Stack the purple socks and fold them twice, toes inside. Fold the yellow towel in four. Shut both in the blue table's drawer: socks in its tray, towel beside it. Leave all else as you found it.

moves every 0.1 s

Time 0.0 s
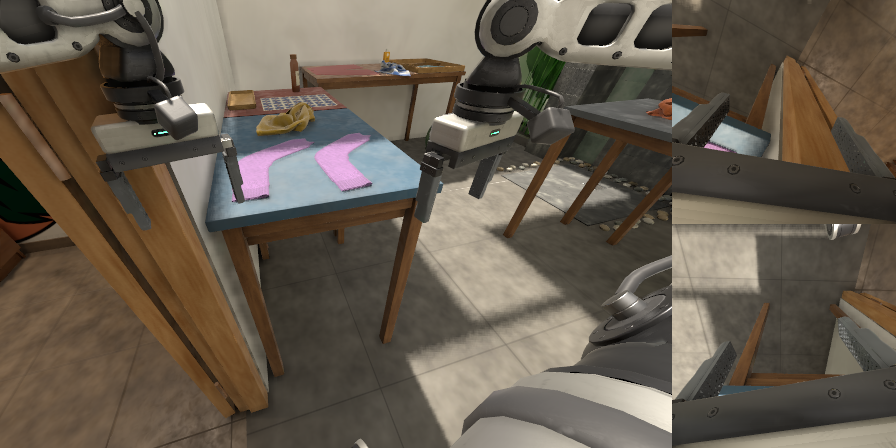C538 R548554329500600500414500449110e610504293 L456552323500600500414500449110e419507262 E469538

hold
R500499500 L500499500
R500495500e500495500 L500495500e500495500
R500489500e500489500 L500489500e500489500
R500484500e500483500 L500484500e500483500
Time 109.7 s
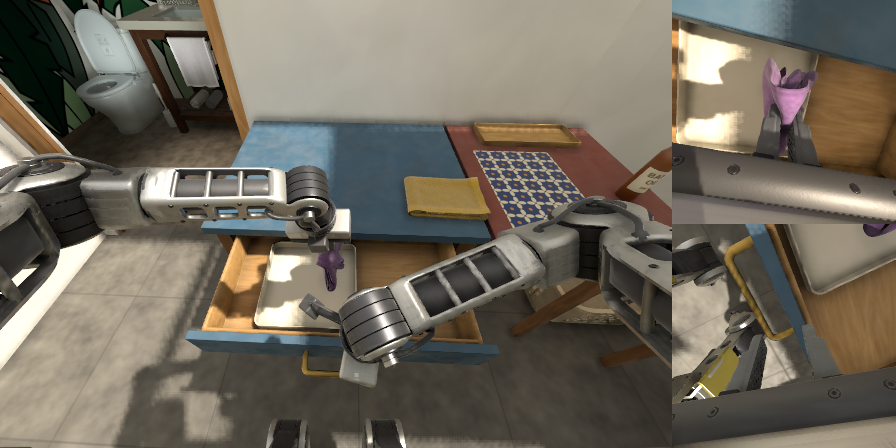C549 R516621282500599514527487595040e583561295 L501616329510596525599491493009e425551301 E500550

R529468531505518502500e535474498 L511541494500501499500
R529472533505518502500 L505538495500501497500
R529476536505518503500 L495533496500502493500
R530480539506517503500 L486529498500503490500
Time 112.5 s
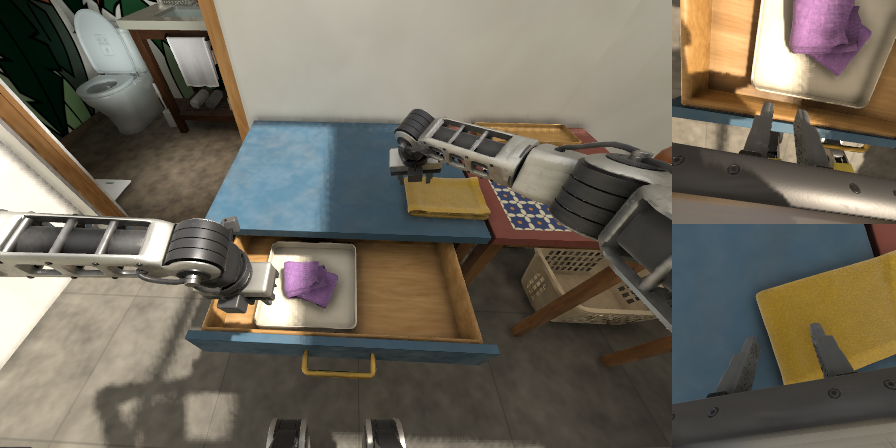C549 R558611381528588538596478481055e581549301 L469616298506599514600495494010e395546282 E500550

L516504452496499508500e526515520
L518511453496500504493
L516511462497500501500
L512509472498500500500
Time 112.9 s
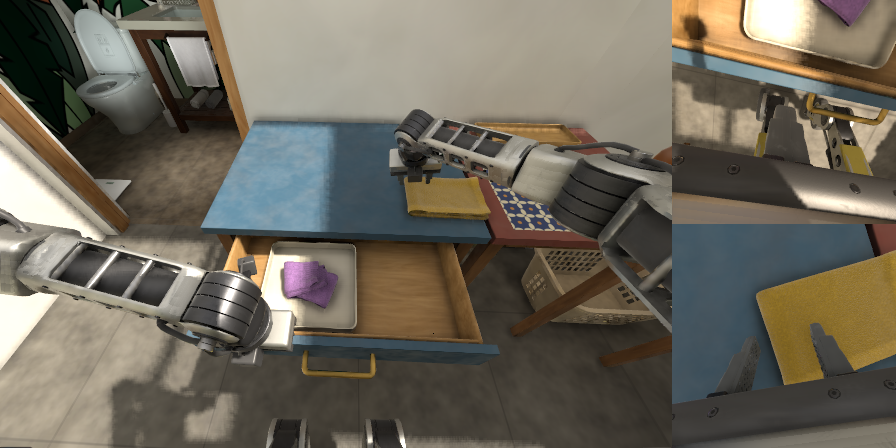C549 R558611381528588538596478481055e581549301 L476620281501600510600500495000e405554288 E500550

L507505485
L503502495499500500500
hold
hold
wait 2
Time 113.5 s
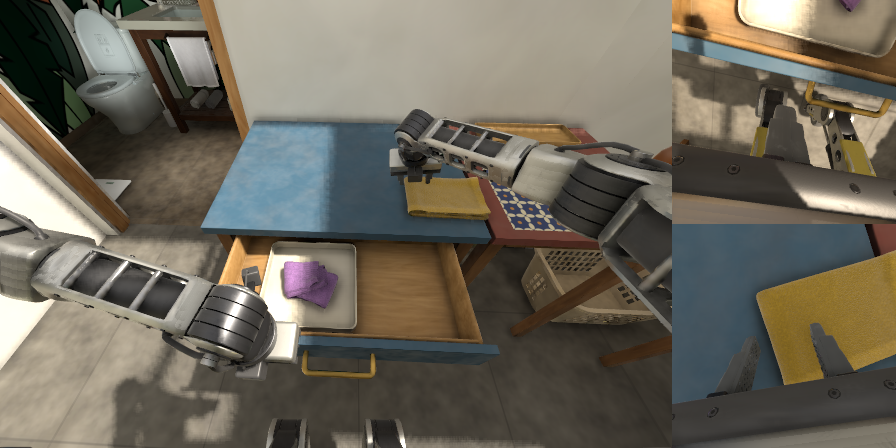C549 R558611381528588538596478481055e581549301 L477621278501600509600500495000e407556289 E500550

L500500501
hold
hold
hold
R500504499
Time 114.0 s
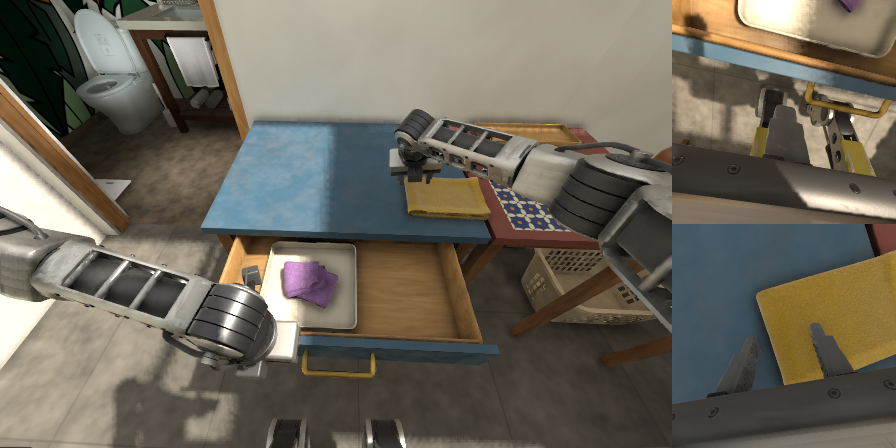C549 R558612381528588538596478481055e581549301 L477621278501600508600500495000e407556289 E500550

R501508499
R501514498
R501518498
R501520497
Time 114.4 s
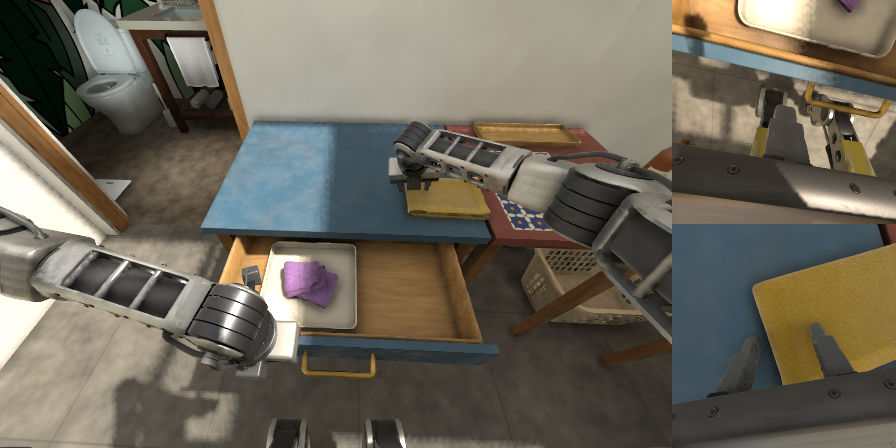C549 R559618380528588538596478481055e581552300 L477621278501600509600500495000e407556289 E500550

R501519497
R501516497
R501510499500500500495
R502505499500501498500
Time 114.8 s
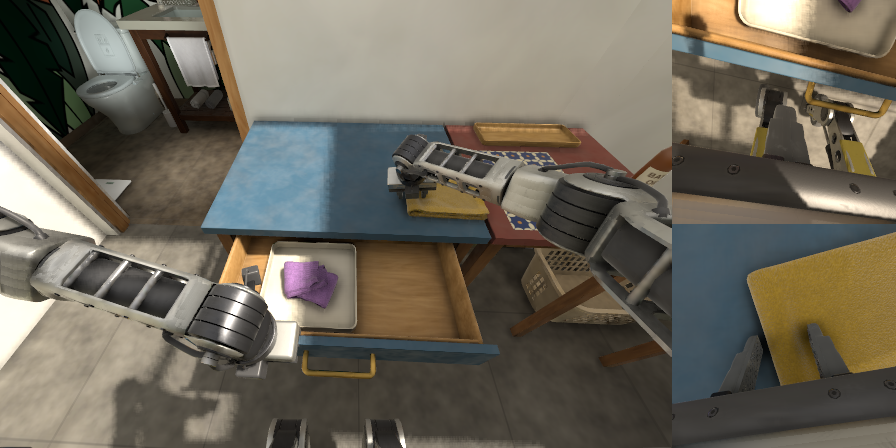C549 R559623380528588539596477481050e580555300 L477621279501600509600500495000e407556289 E500550

R504503499500502496485
R506503499499503494500
R507502499499503494490
R509502499499503494490
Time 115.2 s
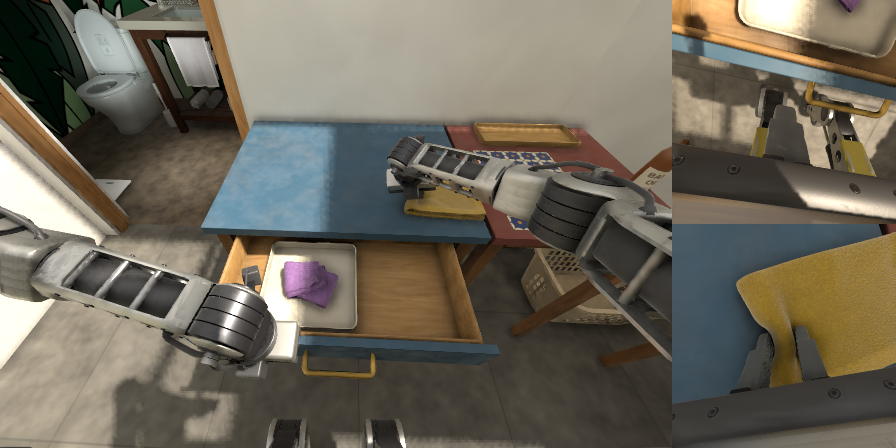C549 R561623379537585537593470478026e577555300 L477621278501600509600500495000e407556289 E500550

R508502498499502495490
R507501498500502497490
R507502498500501499491
R507502498499500500491
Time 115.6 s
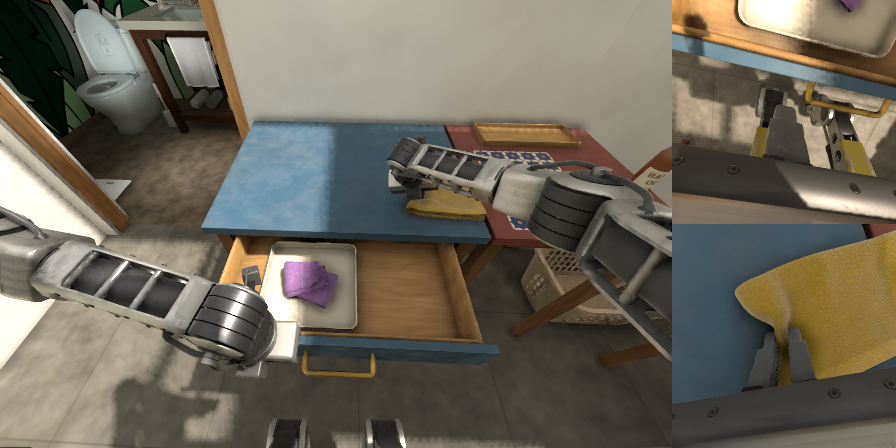C549 R563623379540584537591466477011e577554300 L477621279501600509600500495000e407556289 E500550

R505504498499500500494
R504504499499501500494
R503503499499501500495
R504495499500500502495 L500500501
